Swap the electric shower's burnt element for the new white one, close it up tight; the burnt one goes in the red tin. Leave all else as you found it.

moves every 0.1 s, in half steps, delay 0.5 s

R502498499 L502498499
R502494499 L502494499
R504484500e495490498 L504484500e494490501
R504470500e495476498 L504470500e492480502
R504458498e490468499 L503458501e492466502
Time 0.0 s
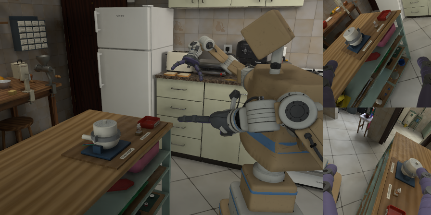C519 R530565574475540412406466511126t500426646i500574647e598565641 L530577435459543580589539524126t500575646i500426647e595582357

R502448499e482466496 L502448499e494454501
R502450499e482464496 L502450499e496454500
R502454499e487464498 L502454499e496458500
R503462501e492468498 L502462499e498466501
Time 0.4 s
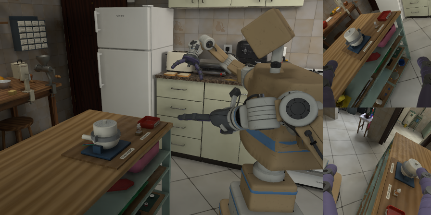C519 R530564574475540412406467511126t500426646i500574647e598564641 L530576435459543580589539524126t500575646i500426647e594582357

R502462499e492468498 L504462500e498466501
R502466499e495470498 L504466500e499470503
R504462498e495468498 L502462499e498464501
R504464498e495468498 L502464499e498464501
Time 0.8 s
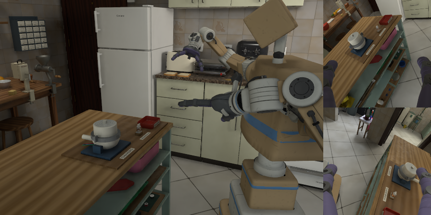C519 R530553574475540412406467511126t500426646i500574647e595557640 L530565435459543580589539524126t500575646i500426647e593573357

R503460501e492466498 L502460499e498462501
R503460501e492466498 L503460501e498462501
R502460499e492466498 L503460501e498462501
R502460499e492466498 L502460499e496464502
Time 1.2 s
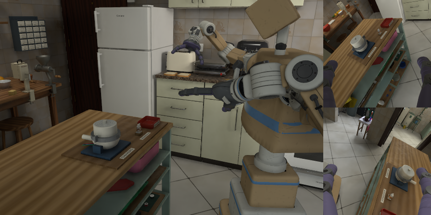C519 R530545574475540412406467512126t500426646i500574647e594549640 L530557435459543581589539524126t500575646i500426647e592565357

R502462499e492466498 L502460499e496464502
R504468498e497468499 L502468499e497470504
R504478498e500476500 L502480499e496482505
Re497492499 Le495496503
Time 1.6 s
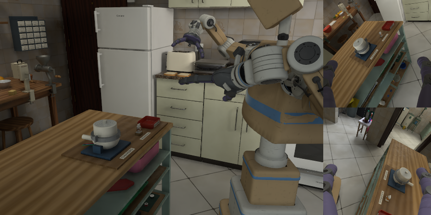C519 R530536574475540412406467511126t500426646i500574647e593542639 L530548435459543580589539524126t500575646i500426647e592557357

hold
hold
hold
hold
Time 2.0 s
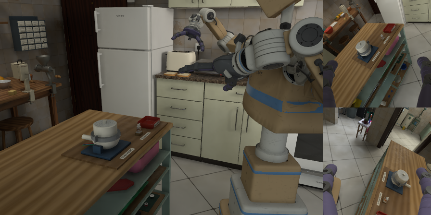C519 R530529574475540412406467511126t500426646i500574647e592534639 L529541435459543580589539524126t500575646i500426647e591550358

L504496500 B501500499
B505502496
B512504489
B520506482
B527508477
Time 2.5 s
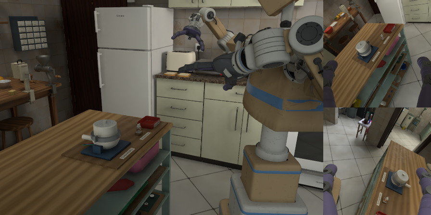C519 R530529574475540412406467511126t500426646i500574647e592533639 L529541435459543580589539524126t500575646i500426647e590550358

B533509471
B538510467
B542512464
B545513461
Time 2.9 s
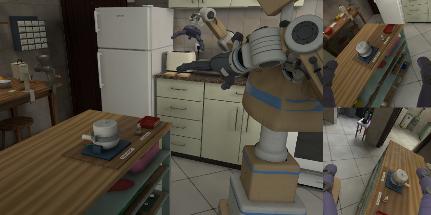C519 R529529575473539412407466513126t500426646i500574647e592533639 L527541436461543581589539522126t500575646i500426647e585549358

B546513459
B546513459
B545512460
B543511463
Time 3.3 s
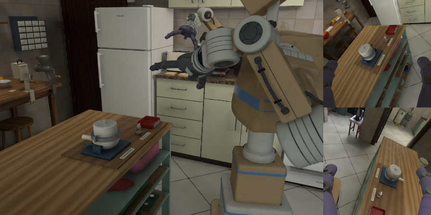C519 R522529578467540414408467520126t500426646i500574647e589533637 L510541439467543584591539516126t500575646i500426647e559549358

R504498502 B539511467
B533510471
B527508476
B520506482
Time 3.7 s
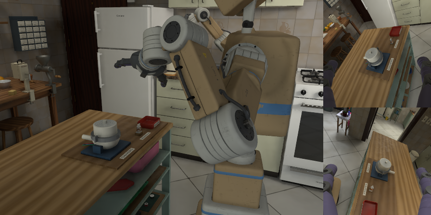C519 R512529584457540419411467531126t500426646i500574647e586533634 L483541448477543587592539505126t500575646i500426647e522549361

B513504488
B506502495
hold
hold
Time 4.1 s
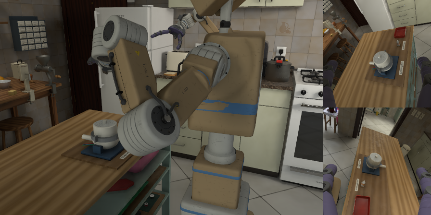C519 R503529592448540425415467541126t500426646i500574647e584533633 L458541460488543589592539494126t500575646i500426647e491550367

hold
hold
E501501
E516510
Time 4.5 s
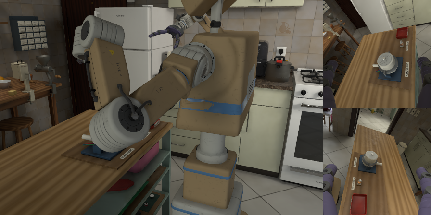C519 R500529594445540427417467544126t500426646i500574647e583533632 L450541464491543590592539490126t500575646i500426647e479550371

E545528
E576548
E596561
E596561
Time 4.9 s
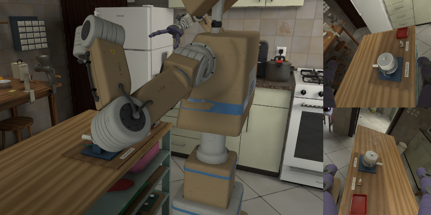C519 R501529594445540427417467544126t500426646i500574647e582533632 L451541464491543590592539490126t500575646i500426647e479549371

E574547
hold
hold
hold
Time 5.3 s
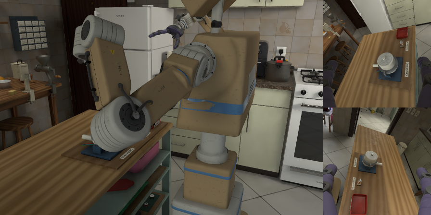C519 R501529594445540427417467544126t500426646i500574647e582533632 L450541464491543590592539490126t500575646i500426647e479549371

hold
hold
hold
hold
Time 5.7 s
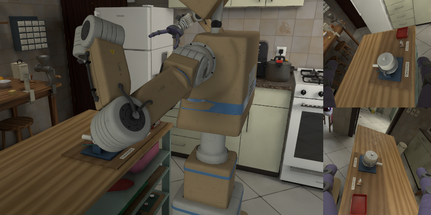C519 R500529594445540427417467544126t500426646i500574647e582533632 L450541464491543590592539490126t500575646i500426647e479549371

R497506492t500510500i500490500 L501504504498506511500
R491514486499500498500t500512500i500488500e498506501 L497512510495516527500
R480528480498500494500t500511500i500489500e496506499 L492522520490528548500
R470542470497500492500t500508499i500490499e487514500 L489530527488538566500
R467548467497500492500t500506500i500489500 L489534527488542568500
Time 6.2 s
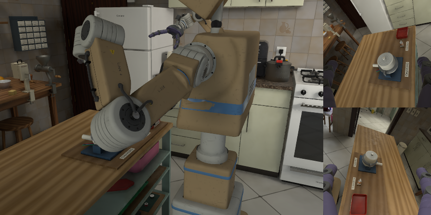C519 R500529594445540427417467544126t500426646i500574647e582533632 L450541464491543590592539490126t500575646i500426647e479549371

R467546467497500492500t500505500i500489500 L490532527489540564500e507422485
R466546465497500492500t500506500i500489500 L488530526489540565500e524364483
R464550464499500492500t500507500i500496500 L488532526490544567500e515342505
R461556463499500490500t500508500i500496500 L487536530490550572500
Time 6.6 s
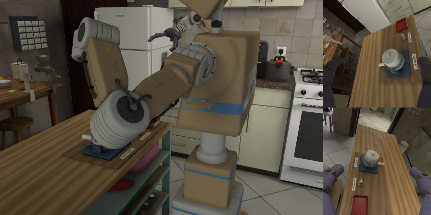C519 R497534591446541426416469544106t500438646i500561647e582534632 L449545468493546588575561474126t500575646i500426647e479547370

R456558460497502491500t500503500i500499500 L485538535491556575500
R453562457497502491500t500502500i500489499 L486542537490562580500
R454564455499500490500t500499500i500498500 L486544537493564581500
R453564453499500490500t500503500 L486542539495566580500
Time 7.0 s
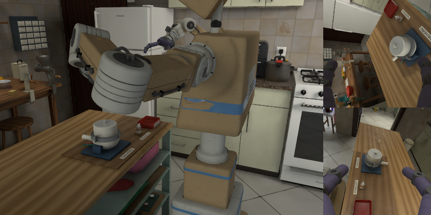C519 R489545583449542425414476545085t500446646i500548647e576539632 L446553474496552585525583451126t500575646i500426647e482528367

R454564455499502490500 L488542538494566579500
R455564457499502490500t500503500 L488542536496566578500
R454566455498502488500 L486542539496570578500
R454562455499502490500 L486542537497570575500
